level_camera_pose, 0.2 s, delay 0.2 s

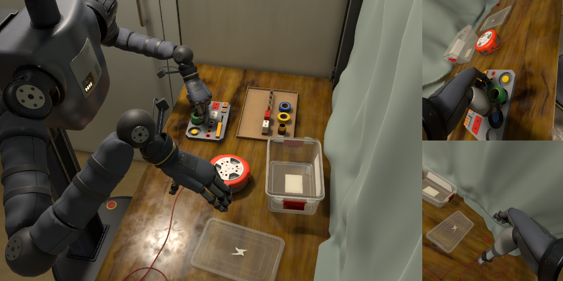R -52 740 561, 0 100 0, 98 0 -19, 96, tips 15 -12 123, 21 106 124, 4 106 125, -13 107 122, -28 104 102. L -89 1073 1181, 1 100 -3, -51 3 86, 25, tips 15 -19 124, 15 -73 125, 7 -44 63, -10 -42 56, -22 -42 51. Base. Camera 1123, -3 72 70, 100 4 0
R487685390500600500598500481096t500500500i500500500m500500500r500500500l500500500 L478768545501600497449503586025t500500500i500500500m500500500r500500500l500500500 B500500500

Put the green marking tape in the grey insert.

L478772545501600497449503586010t501485497i501515497l501501501
